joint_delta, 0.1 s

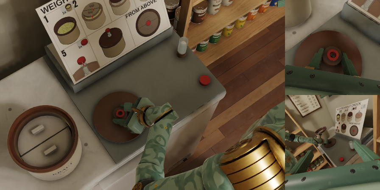R joints -12 27 19 122 -105 89 -76, 349 -224 1178, 39 90 -21, 88 -43 -19, 110. L joints 17 37 -57 90 8 -82 -60, 441 312 892, 61 39 -68, 54 -84 0, 48. Torso joints 520. Base. Camera -6 522 2133, 34 -23 -91, -52 -85 2

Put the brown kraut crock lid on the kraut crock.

L499503503508504494499490 B500500500
